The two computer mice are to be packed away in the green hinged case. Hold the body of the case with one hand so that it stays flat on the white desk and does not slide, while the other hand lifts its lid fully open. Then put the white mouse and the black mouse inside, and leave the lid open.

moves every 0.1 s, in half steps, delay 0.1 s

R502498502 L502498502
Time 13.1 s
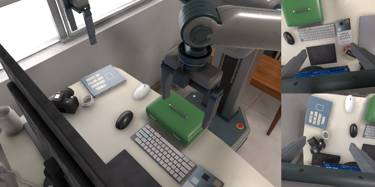C548 R435628440500600500569500427128e460575520 L524627343500600500569500427128e608573347

R502492500 L502492502
R502478500e499484492 L502478502e492484501
R504460500e499464492 L502460502e494466501
R504442502e499448494 L502444502e494450501
R504438502e499444492 L504438502e494446501
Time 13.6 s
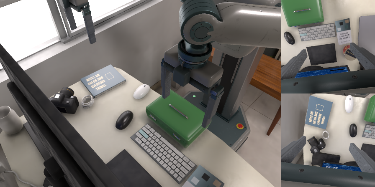C548 R435625439500600500569500427128e460573520 L524625343500600500569500427128e608570347

R502442502e499446492 L504444502e494448499
R502458502e497458492 L502458500e494460499
L502478500
hold
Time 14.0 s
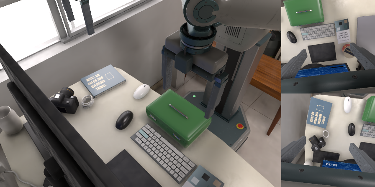C548 R436616439500600500569500427128e460564520 L524616343500600500569500427128e608561347

hold
hold
hold
R516504497 L513516513506488501500
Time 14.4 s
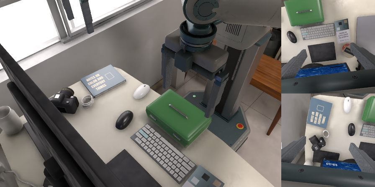C548 R435616440500600500569500427128e460563520 L524615343500600500569500427128e608560347

R529514491500500500497 L522538522513476505496
R551528485 L533558531521466506500
R566538480500500500497 L539568535523460508497
R578546477 L542570538525458508500
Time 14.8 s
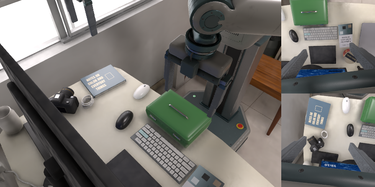C548 R440618438500600500568500427123e460563520 L527621346498600507577506437121e612563344

R586550476 L542572540527456508500e565546466
R588554476e500504482 L540572540527456506500e565544470
R590554474500500500496 L540572540527454506495e568542474
R590556474 L540572540527454508500
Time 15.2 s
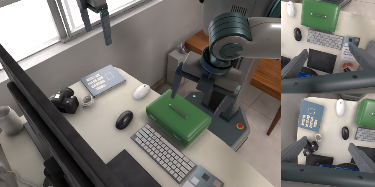C548 R453627434500600500568500427119e460564519 L533633352491598519590517459116e623570339

R592554473 L540572538527456508500
R592556473 L540572538527456508500
R592554473498500498495 L538572539527456508496
R590556474e504504453 L536572539527456508500
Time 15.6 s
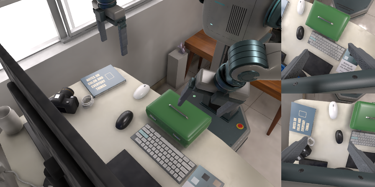C548 R468636429499600501568501427114e460564515 L539645358480594529596524486112e636577335

R590554476 L538572537527456508497
R590556476 L538570537525456508500e574552493
R590556476500500500496 L538570537525456506500e574548497
R590556474 L536570537525456506500e572548499
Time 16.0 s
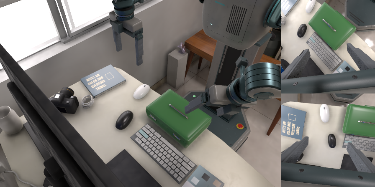C548 R482645425499600500568500427110e461564507 L545657364468588536595529514109e649587333

R588556474 L536570537527456508495e573552503
R588554474 L535570535527456508500e573554505
R590556476500500498495 L537570535525456508500
R590554476 L535570535525456508500
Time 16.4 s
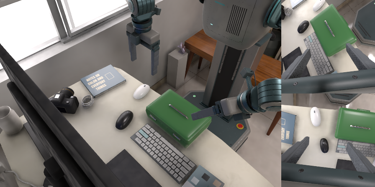C548 R496655420499600500568501427105e463565496 L550669369456581539587528541104e661594333

R590556476 L535570535525456508495
R588556476e527514419 L535570535527456508500e568566516
R588556474498500498496 L535570533527456506500e566574518
R590556476 L537570533525454506500e562568520
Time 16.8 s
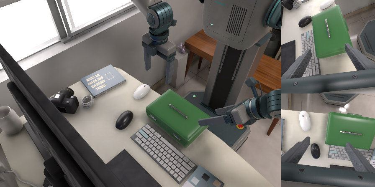C548 R511664415499600500568501427101e467567484 L556681374443574537573524564099e673603335

R590554476 L537568531525454506495
R586552476 L535566533525456508500
R582552478500498500496 L535564531525458508500
R572546479 L531558529521464506500
